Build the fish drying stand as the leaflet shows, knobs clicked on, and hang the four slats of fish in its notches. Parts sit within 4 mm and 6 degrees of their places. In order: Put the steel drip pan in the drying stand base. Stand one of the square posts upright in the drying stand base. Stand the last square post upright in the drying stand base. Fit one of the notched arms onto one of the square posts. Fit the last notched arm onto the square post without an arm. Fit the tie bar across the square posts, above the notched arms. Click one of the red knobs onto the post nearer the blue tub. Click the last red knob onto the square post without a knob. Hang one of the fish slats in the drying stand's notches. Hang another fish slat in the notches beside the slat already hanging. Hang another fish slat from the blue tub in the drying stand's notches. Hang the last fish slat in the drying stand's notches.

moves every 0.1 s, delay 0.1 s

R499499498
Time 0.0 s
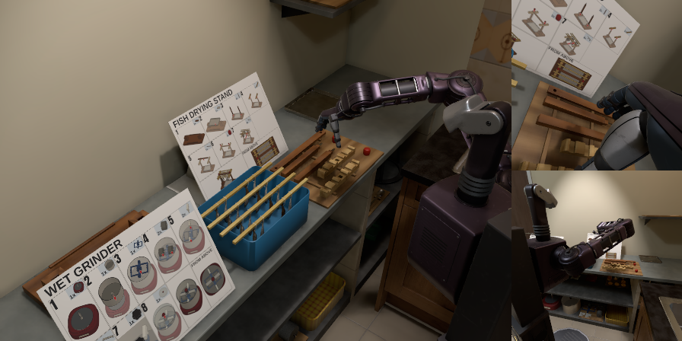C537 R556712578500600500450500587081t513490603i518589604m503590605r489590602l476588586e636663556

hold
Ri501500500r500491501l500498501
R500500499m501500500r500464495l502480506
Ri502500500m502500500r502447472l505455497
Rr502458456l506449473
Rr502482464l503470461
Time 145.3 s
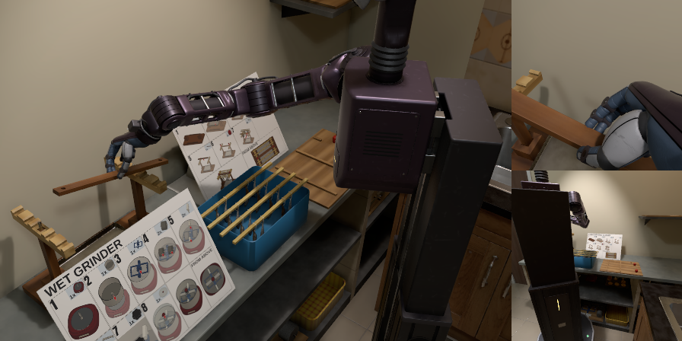C537 R416689502471585456425508565020t513521605i519553606m505554605r492536547l482535543e504665547

R459507493517497491500
R468511498514498494500
R479516501510499496500
R490515502506500499500
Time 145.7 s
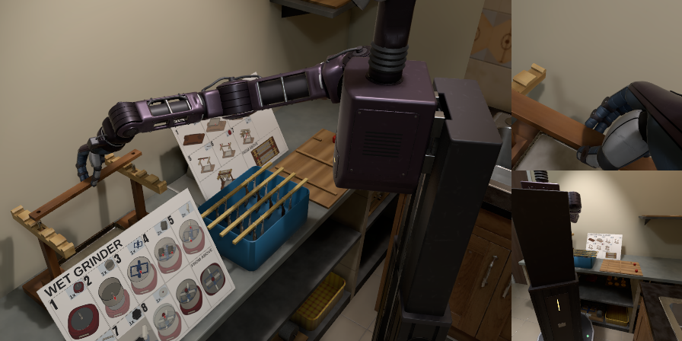C537 R402693500484595474423504563020t513521605i519553606m505554605r492536547l482535543e490653527

Rt502514496i499492497m500496499
Rt502513497m500497499
Rt502510498i500494498m500498500
hold
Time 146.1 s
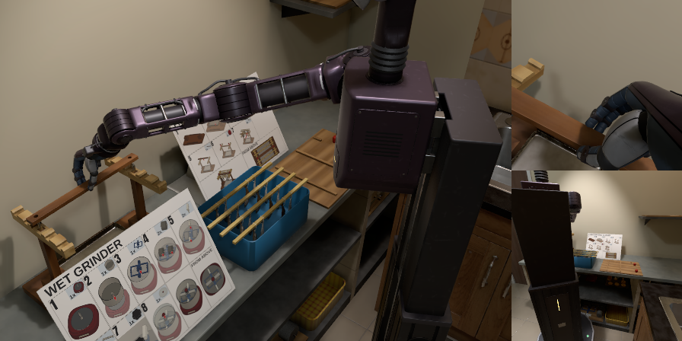C537 R400696501484596477423502563020t513521605i519553605m506554605r492536547l482535543e489652521

Rt501509498
Rm499497499
R502499499
R503499499
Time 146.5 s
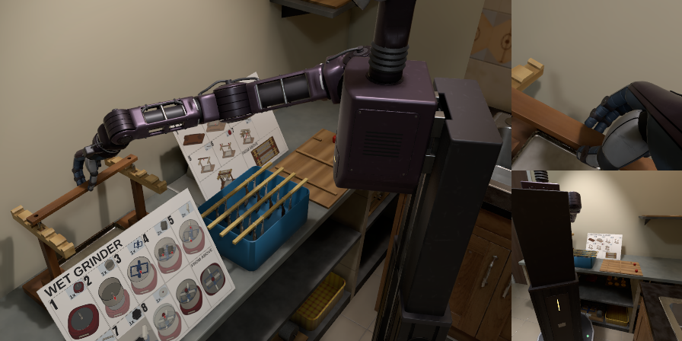C537 R400696501484596477423502563020t513521605i520553606m505554606r492536547l482535543e489652521

hold
hold
hold
R503502499500501500500
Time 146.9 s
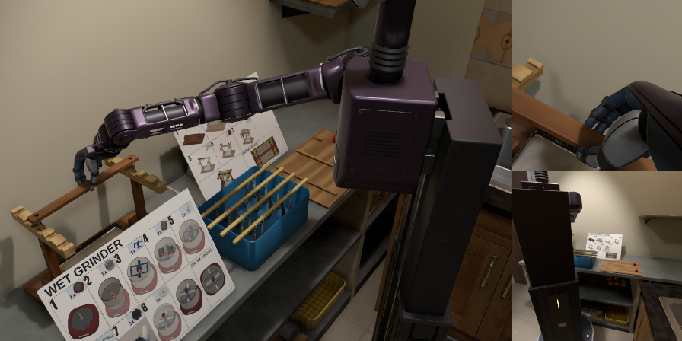C537 R400696501484596477423502563020t513521605i520553605m505554606r492536547l482535543e489653522

R504504499500503500500
R504506499
R502507498
R501508498
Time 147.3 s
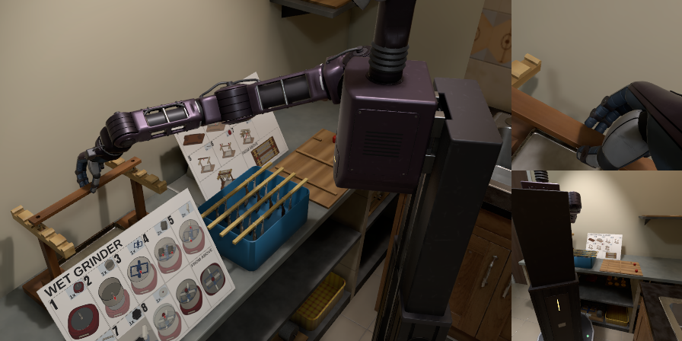C537 R401699501483596477424502565020t513521605i520553605m505554606r492536547l482535543e490654522

R501507499
R501504499
hold
hold
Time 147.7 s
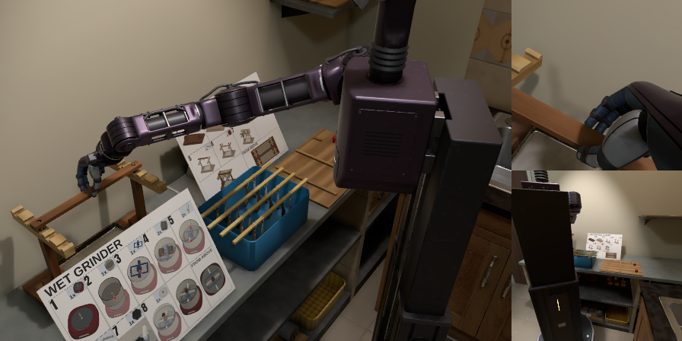C537 R401701501483596477424502565020t513521605i520553605m505554606r492536547l482535543e490655521

hold
R501503499
R501506499
R501508499
R501507499t501507498i499495498
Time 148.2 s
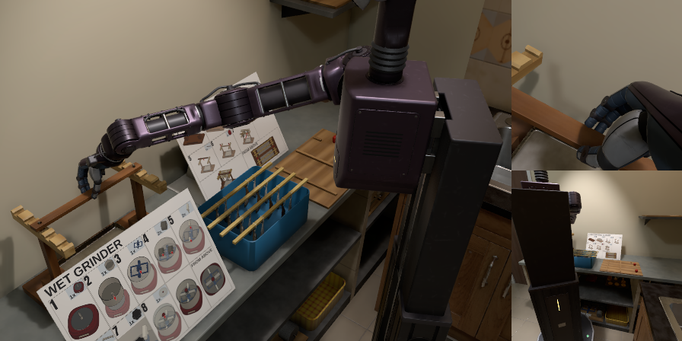C537 R401703501483596478424502565020t513521605i520553605m505554606r492536547l482535543e490655521

Rt500502500i500498500m500499500
Rt500499500i500501500m500501500
Rt500497500i500504500m500504500
Rt500496500i500505500m500506500
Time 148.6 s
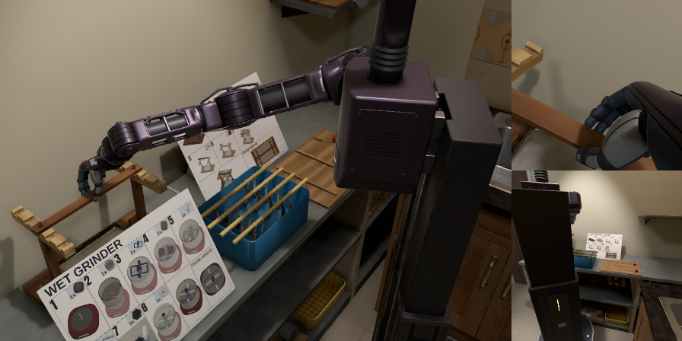C537 R401704501483596478424502565024t513519605i520554606m505556606r492536547l482535543e490656520

Rt500496500i500507500m500506500r500500501l500499503
Rt500500499r500498505
Rt500501500i500502500m500501500r500499504l501498505
R501497499t500502500m500500499l500500503
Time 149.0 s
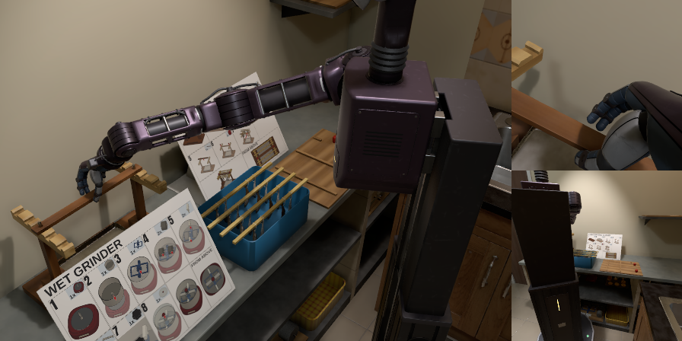C537 R401704501483596477424502565032t513517604i520561606m505561606r492534551l482534546e490656520

R502486500r500500502l500500502
R506475503500501500500t500499500i500502500m500501500l500500501
R520474513500503499500r500500502l500500501e506498535
R535480526501506498500l500500501e514500552
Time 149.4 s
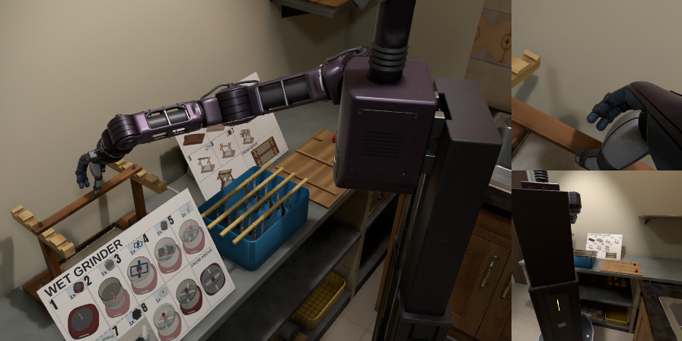C537 R404697503483596478426502567032t513517605i520562606m505562606r492534553l482533548e491655527

R546487535501507498500r500500502e518496561
R548491537501507498500r500499502l501499501e520482562
R549493536501507497500l501499501e520465559
R549494535501508496500e521457552
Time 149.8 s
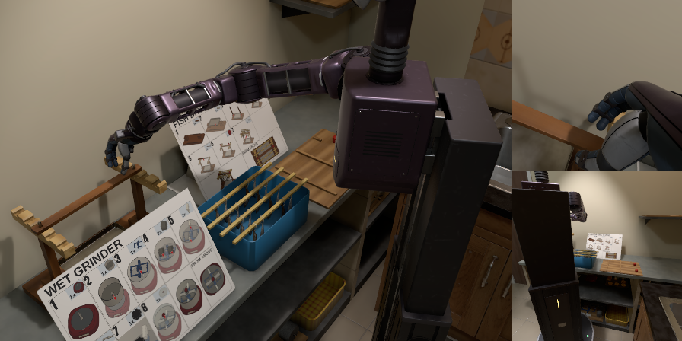C537 R419693516483597481432502573033t513516605i520563606m505562606r492534555l482533549e497653546

R550496536501509496500e524461545
R549498537500509496500e527467539
R549499538500509497500e530469536
R548499538501509497500e532473532
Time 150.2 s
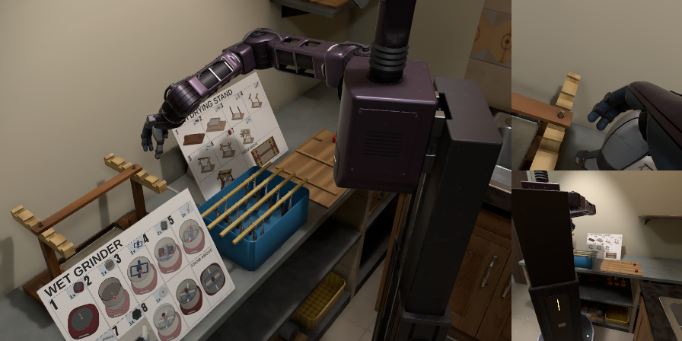C537 R439692531484597484441504581033t513516605i520563606m505562606r492534555l482533550e506638564

R548501537501509497500e532474528
R547503537501509497500
R547505537500509497500
R547506538500509497500
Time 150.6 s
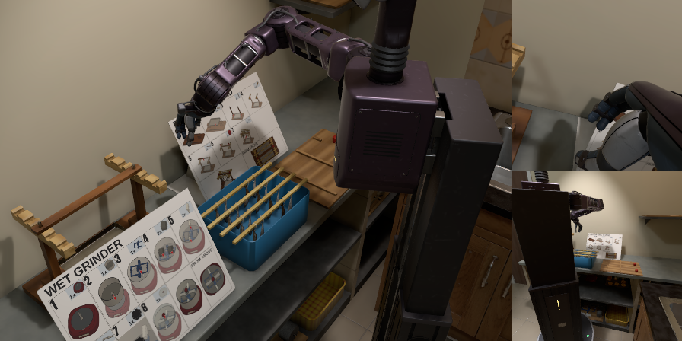C537 R460693548486598487453505588033t513516605i520563606m505562606r492534555l482533550e524629579

R547508538500510498500
R546508538501510498500
R545508537501510498500
R545509537501509498500e548498512
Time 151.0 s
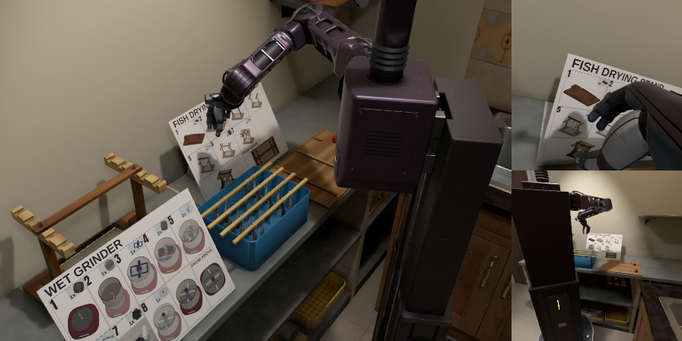C537 R478696564486598489465506594033t513516605i520563606m505562606r492534555l482533550e543629587

R545509538501510498500
R545509537500510498500
R545510537500510498500
R545510537501509498500
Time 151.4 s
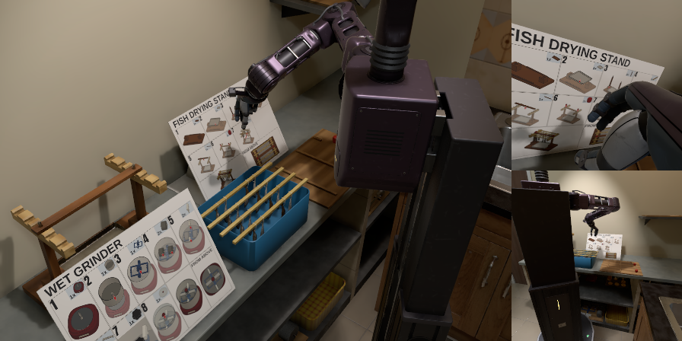C537 R497700580487599491479507597033t513516605i520563606m505562606r492534555l482533550e564630589

R545510538501509498500
R544510538501509498500
R544512538501509498500
R543513537501508498500
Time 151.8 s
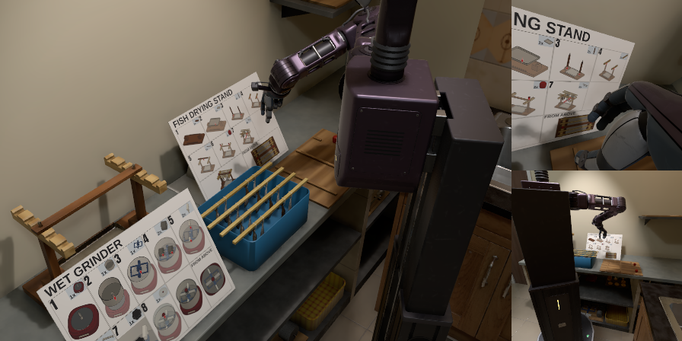C537 R513704594488599493489506599033t513516605i520563606m505562606r492534555l482533550e579631587

R543514536501507498500
R543515537501507497500
R542516537501507497500
R541517537502507498500
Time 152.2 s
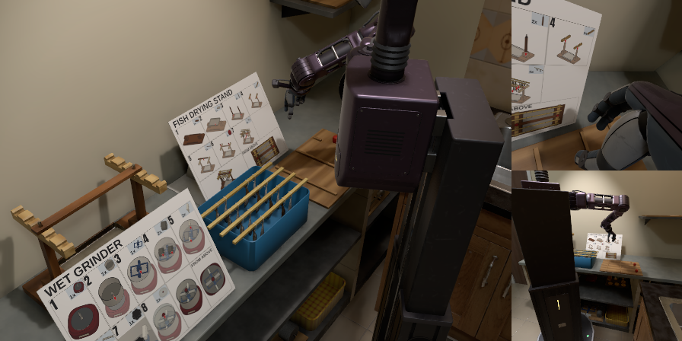C537 R533711612492600495501505600033t513516605i520563606m505562606r492534555l482533550e594630582

R541518536502506498500
R542520536502506497500
R541521536501505497500
R540521536501505498500
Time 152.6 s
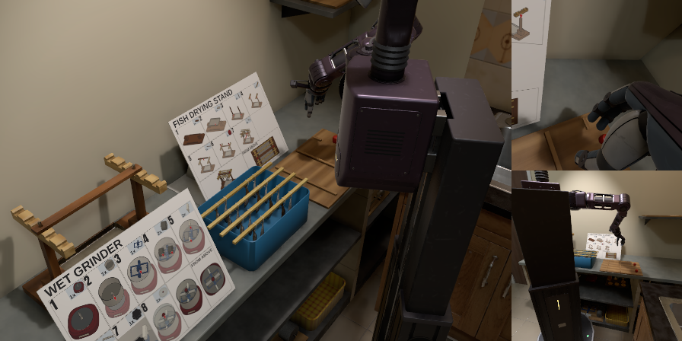C537 R550719627494600497509504599033t513516605i520563606m505562606r492534555l482533550e596630581

R540522536501504497500
R538522534502504497500
R531519529502503497500
R525514524502503498500
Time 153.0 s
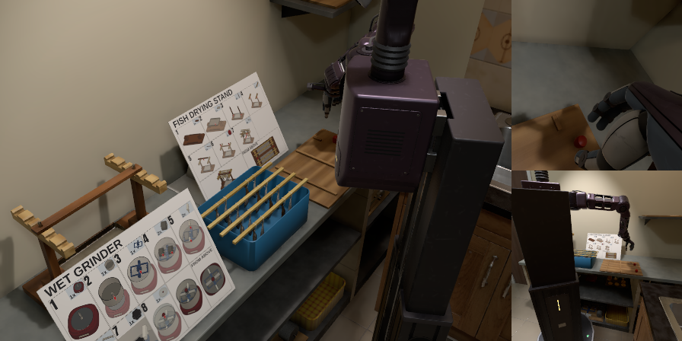C537 R564727640497600498514502599033t513516605i520563606m505562606r492534555l482533550e592631583

R521511521
R518511517501502498500
R512511511
R509507508
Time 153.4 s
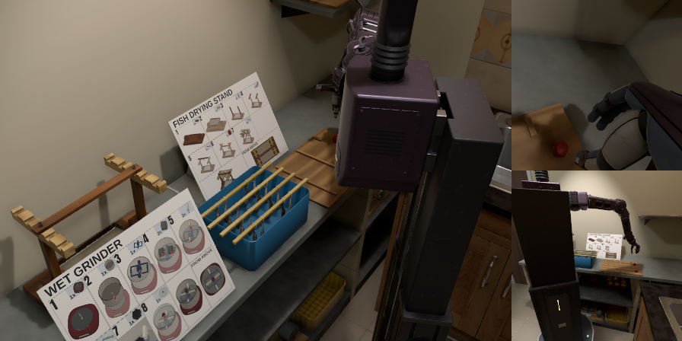C537 R573733649500600500517500599033t513516605i520563606m505562606r492534555l482533550e573634588

R509505507
R508504506501501499500
R506503503
R502501500501501500500
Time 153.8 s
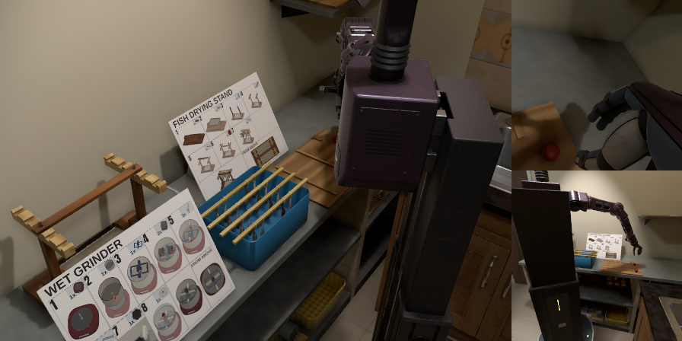C537 R577735652501600500517500598033t513516605i520563606m505562606r492534555l482533550e569639588

R500499499
hold
R499498499500500500500
hold
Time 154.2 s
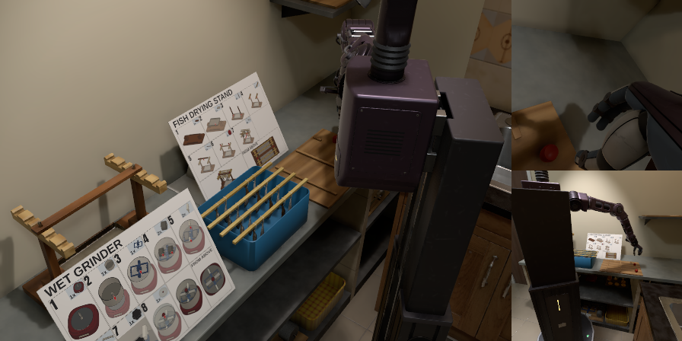C537 R577736652500600500518500598033t513516605i520563606m505562606r492534555l482533550e570639588

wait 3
R498503498e499506500
R498511498e499514500
R499520499e498523500
R500524499e498528500
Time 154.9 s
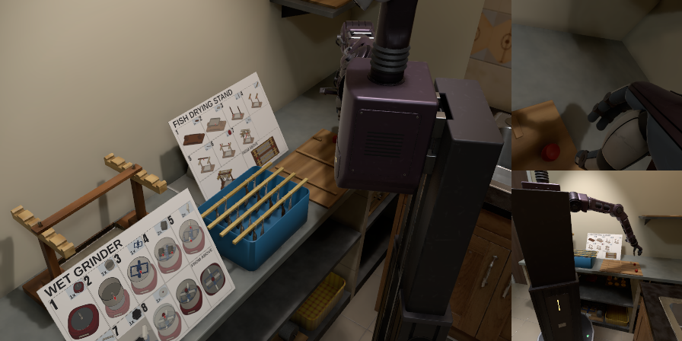C537 R577739652500600500518500598033t513516605i520563606m505562606r492534555l482533550e570643588

R500524499e499528499
R499519499e499523500
R499512499e500514501
hold
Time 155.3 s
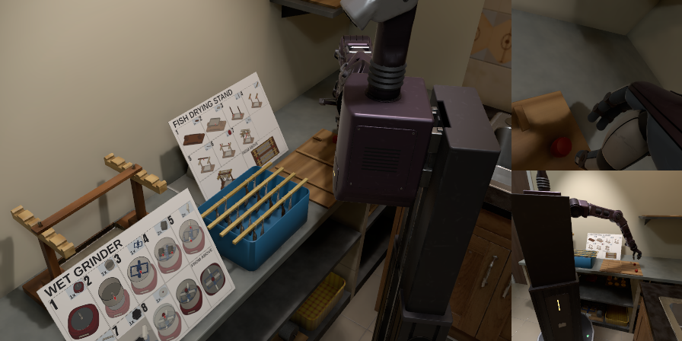C537 R577747652500600500518500598033t513516605i520563606m505562606r492534555l482533550e570651588

hold
hold
hold
hold
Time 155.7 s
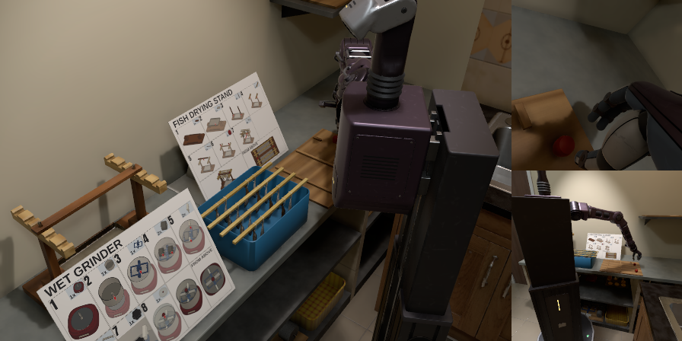C537 R577749652500600500518500598033t513516605i520563606m505562606r492534555l482533550e570652588

R496507499
R495515499
R496521498
R498521498
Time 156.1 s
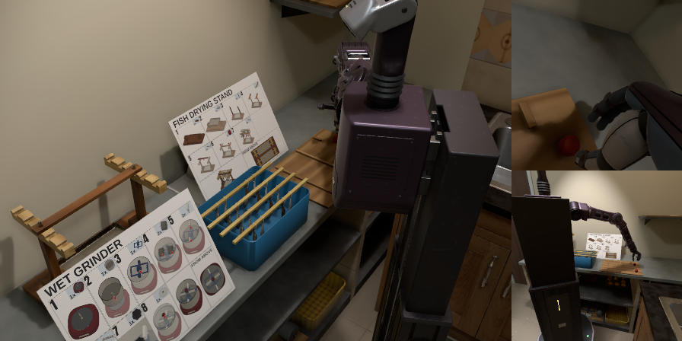C537 R576753652500600500518500598033t513516605i520563606m505562606r492534555l482533550e568658587

R498520498
R499518498500500500500
R499511498
hold
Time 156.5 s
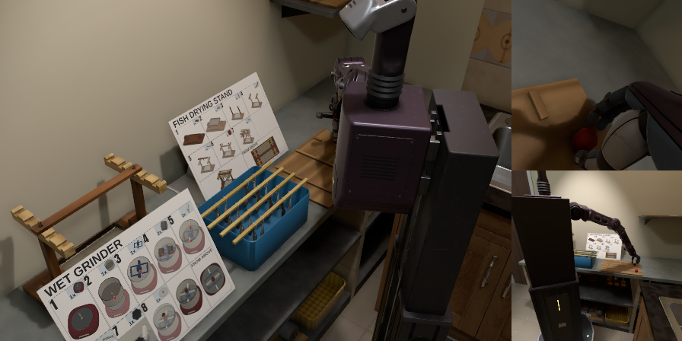C537 R576761652500600500518500598033t513516605i520563606m505562606r492534555l482533550e568667584

hold
Rt500505500i499494500m500494500
hold
Rt500505500i500494500m500494500
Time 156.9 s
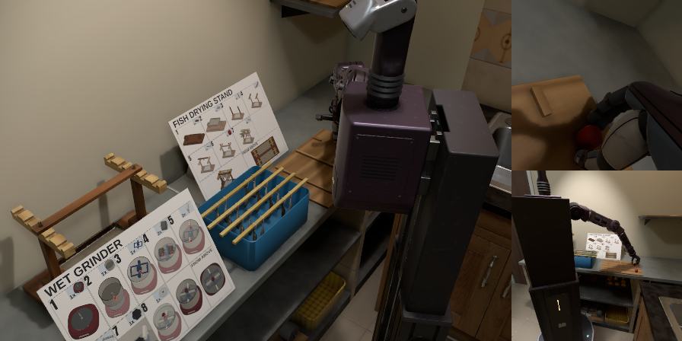C537 R576761652500600500518500598031t513517605i520561606m505561606r492534555l482533550e568668584

Rt500505500i500494500m500494500
Rt500502500i500494500m501494500
Ri500498499m500498499
Rt500507498i500497499m500497498r500500499
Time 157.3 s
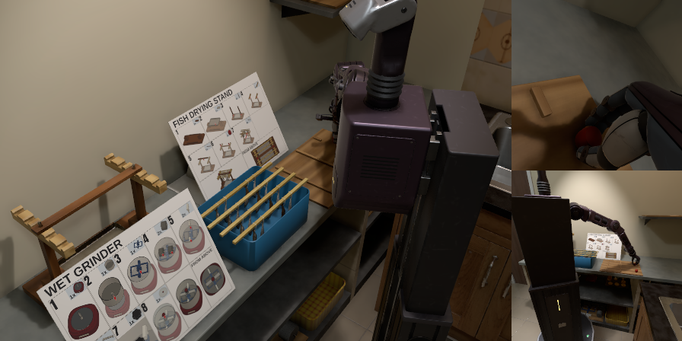C537 R576761652500600500518500598021t513521605i520554606m505554607r492534555l482533550e568668584

Rt501513497i499496499m500496498r500500498l500500498
R500498498t501514496i499495498m500494497r500500497
R500491498l501500498
R499482499i499494498m500493497r500500498l501501498
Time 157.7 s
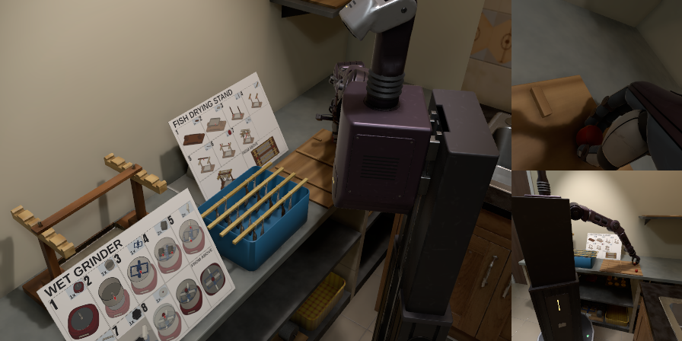C537 R576761652500600500518500598018t513523604i520553605m505554605r492534553l482533548e568666585

R499473499r500500498
R499468499r500500498l500500498
R500471499
R500478499t501513497r500500498l500500498
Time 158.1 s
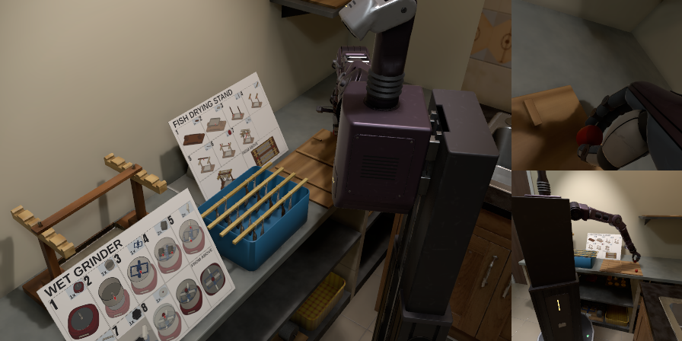C537 R575750652500600500518500598018t513523604i520553605m506554605r492534551l483533546e570652588

R500488498
hold
Rm499493498r499501498l500501499
hold
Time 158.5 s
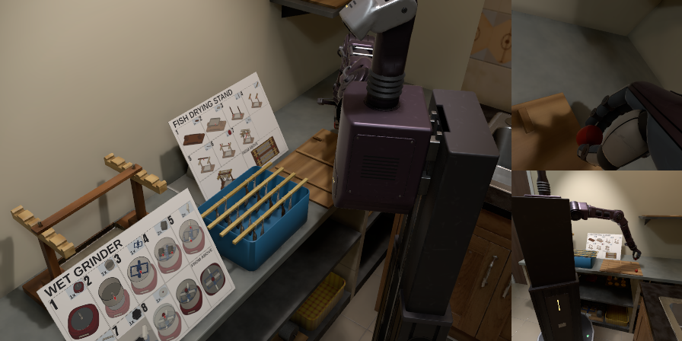C537 R576746652500600500518500598018t513523604i520553605m506554605r492534549l482533544e572649588

hold
hold
R499499499
R498499498
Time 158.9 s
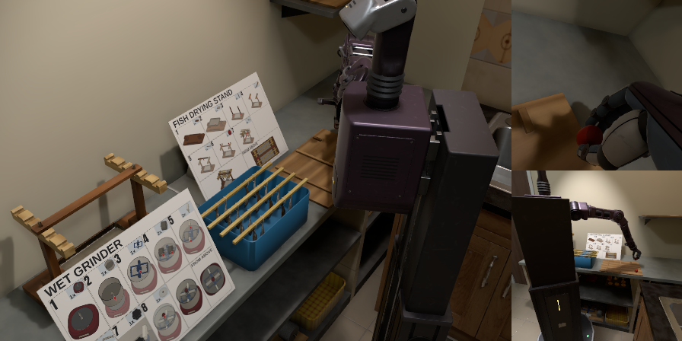C537 R576746652500600500518500598018t513523604i520553605m505553605r491534548l482534544e572649588

hold
hold
hold
R489495491499498500500
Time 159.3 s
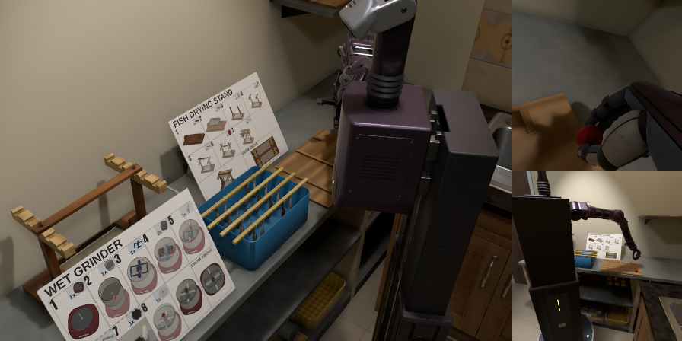C537 R575746652500600500518500598018t513523605i520553605m505553605r491534548l482534543e572649588

R478491482499496500500
R466487472499495500500t499513497r500501499l500501499
R459484466500494500500
R455483463500492500500
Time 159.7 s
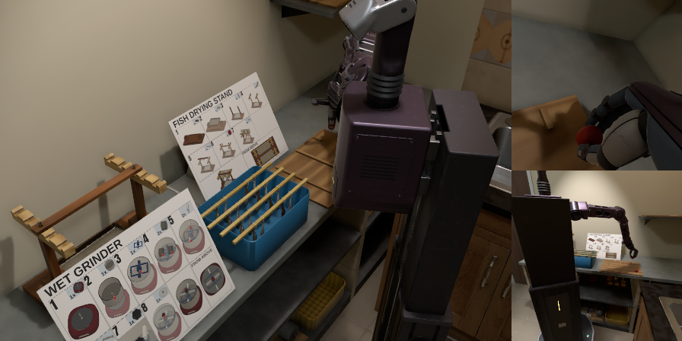C537 R566743644500600499513501599018t513523605i520553605m505553606r491535547l482535543e578641587

R454483463499492499500
R454483463498492499500
R455483463499492500500
R455483463499492500500
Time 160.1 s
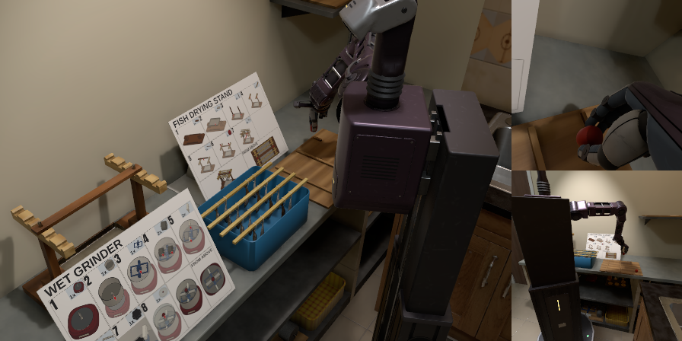C537 R550737631502600498503502600018t512523605i520553605m505553606r491535547l482535543e581637587

R455484464499493500500
R455484463499493500500
R455484463499493500500
R455484464499492500500
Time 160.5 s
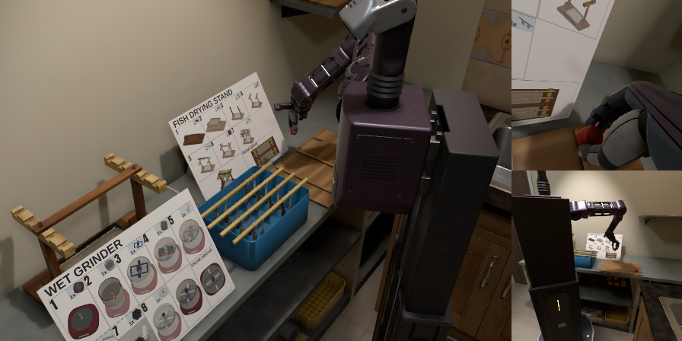C537 R532730616502600498493502600018t512523605i520553605m505553606r491535547l482535543e580637587

R454484463498492500500
R455483463499492500500
R455483464499493499500
R455484464499493499500
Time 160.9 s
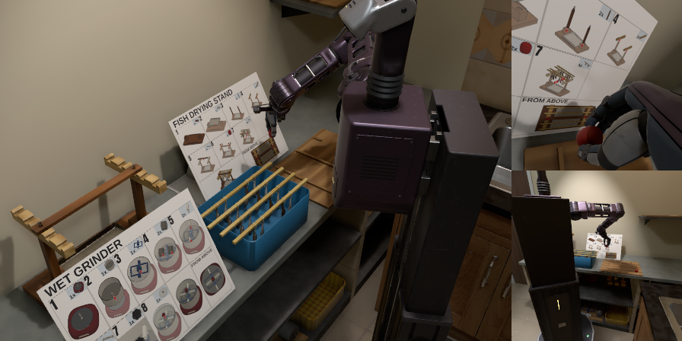C537 R513723602503600497482504598018t512523605i520553605m505553606r491535547l482535543e573641588

R457485465499493500500
R467488473499494500500
R479493481499496500500
R485495487500497500500e485501500
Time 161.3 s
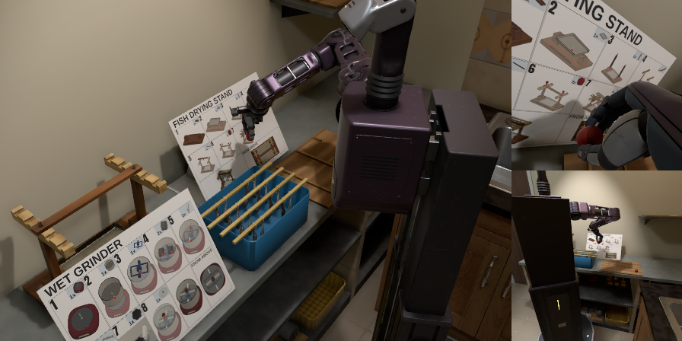C537 R496717588504600496472505596018t512523605i520553605m505553606r491535547l482535543e560648589

R487495488500498500500
R487494489500498500500
R487494488500498500500e482489500
R480492483500497500500
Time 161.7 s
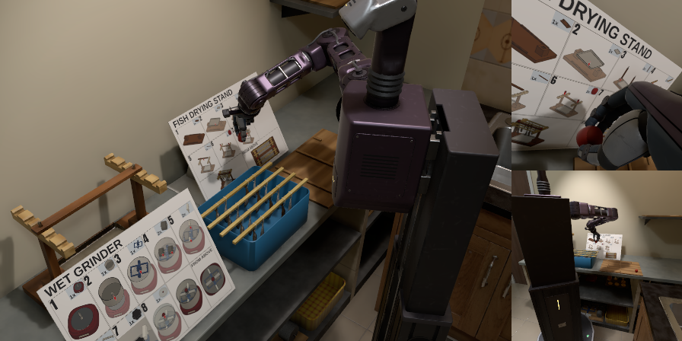C537 R491715584504600495469506595018t512523605i520553605m505553606r491535547l482535543e555647588

R467487474499495500500
R458484466499493500500
R454482463499492500500e449477484
R455483462499492499500t501513496i500495499r500501500e449476480
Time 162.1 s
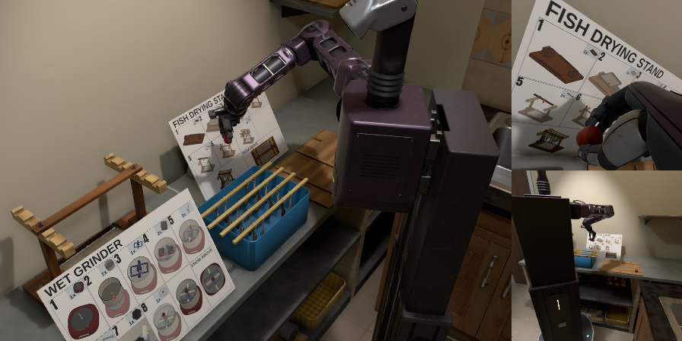C537 R477710572505600495462506592018t512523605i520553605m505553606r491535547l482535543e536638585

R455482463500492499500e451478476
R456483462499492500500e455479473
R456483463499493500500e458480470
R456482464499493500500e462484469
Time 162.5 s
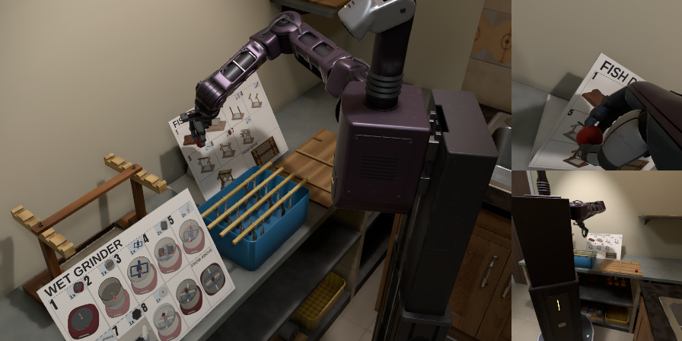C537 R459703558506600494452508587018t513523604i521553605m505554606r492536547l482535543e517629573

R457482463499492500500e465490468
R456482462499492500500
R456483462499492500500e468494463
R456483463499492500500e470491459
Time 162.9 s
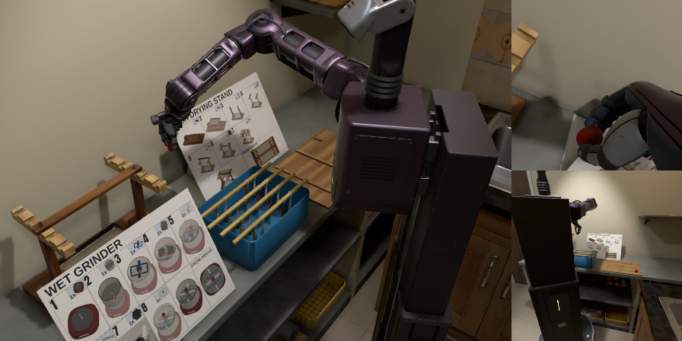C537 R441696543508599494443510582017t513523604i521553605m505554606r492536547l482535543e503626559

R456482463500492501500e471495457
R463488468500494501500e477504464
R475500477499496501500e484508474
R487507488e491508485
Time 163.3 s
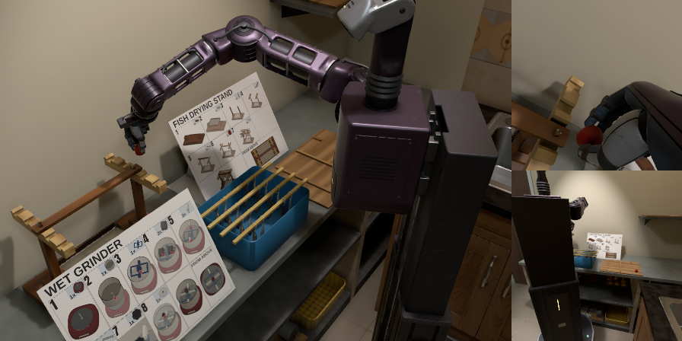C537 R425691530509599494436510576017t513523604i521553605m505554606r492536547l482535543e495625547

R495505495500499500500e497506494
hold
hold
R501499499500500501500
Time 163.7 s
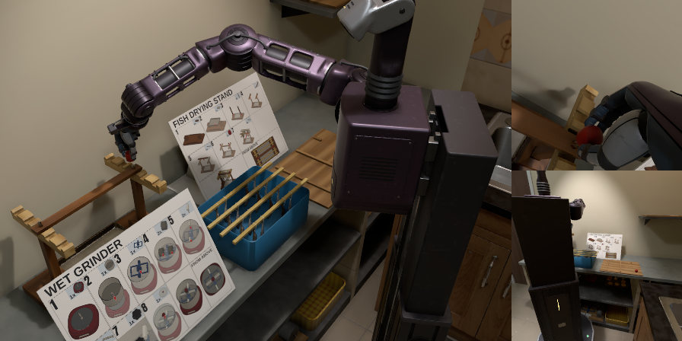C537 R422693528509599494435511575017t513523604i521553605m505554606r492536547l482535543e492627542

R501499499
hold
hold
hold
R502499499
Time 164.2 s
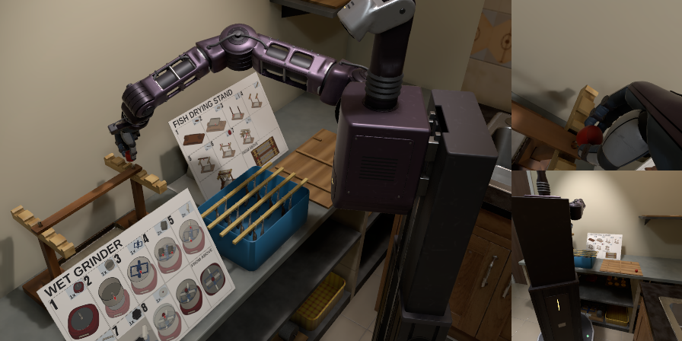C537 R422693528508599493435510575017t513523604i521553605m505554606r492536547l482535543e492627543

hold
hold
hold
R503503499
R504506499
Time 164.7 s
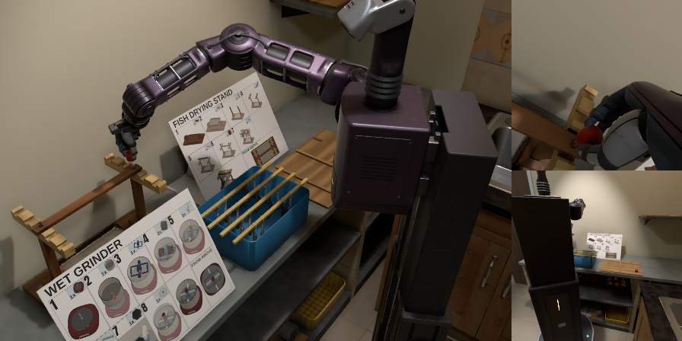C537 R422693528508599493435510575017t513523604i521553605m505554606r492536547l482535543e492627543

R504509499
R502509499
R501510499
R501509498
